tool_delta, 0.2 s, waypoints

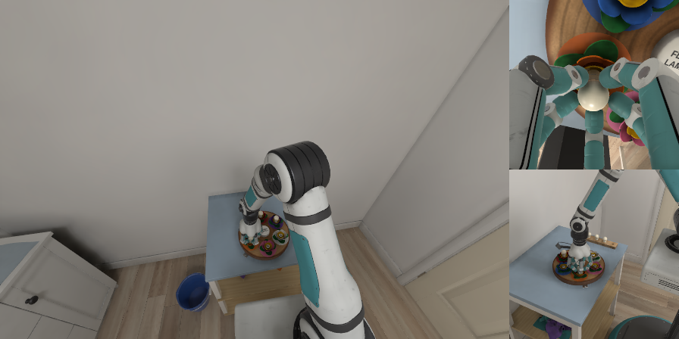R -18 800 443, 0 100 0, 91 0 -42, 28, tips 0 -22 146, 20 -6 146, 12 18 146, -13 18 145, -21 -7 146. Base. Camera 873, 0 63 77, 100 0 0

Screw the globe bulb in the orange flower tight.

R500500500500500449505t500497500i503499500m501501500r499501500l497499500 B500500500
